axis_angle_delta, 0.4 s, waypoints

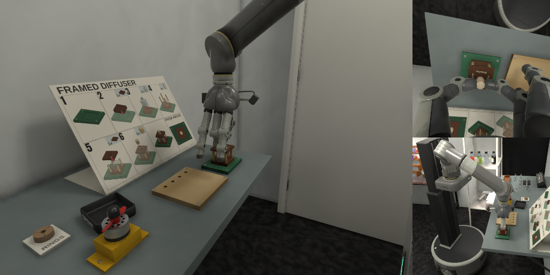R 593 -259 73, -1 4 -100, -33 94 4, 11, tips 0 -20 157, 30 95 176, 0 14 159, -30 94 177. Camera 179 242 306, 66 -68 -31, -73 -69 -2

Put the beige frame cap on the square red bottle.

position: 0.1 0.1 -0.3; rotation: 0.00 0.00 -1.00 41.8; gripper: 0.0; thumb: 0.0 1.4 -0.7; index: 0.0 0.0 0.0; middle: 0.0 -2.3 -1.3; ring: 0.0 0.0 0.0
